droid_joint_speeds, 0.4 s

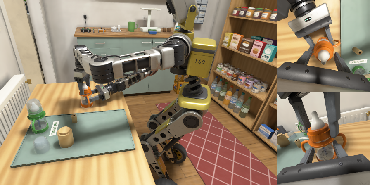R joints 38 -7 -74 65 -42 -20 -101, 493 242 772, 66 73 -18, 74 -67 0, 59. L joints 79 46 -83 88 -97 89 54, 494 243 828, 0 0 -100, -20 98 0, 70. Torso joints 330. Base. Camera -34 924 1279, 26 -83 -49, -94 -33 6

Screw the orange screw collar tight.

[0.00, 0.00, 0.00, 0.00, 0.00, 0.00, 0.00, 0.62, 0.00, 0.00, 0.00, 0.00, 0.00, 0.00, 0.01, 0.63, 0.000, 0.000, 0.000, 0.000]
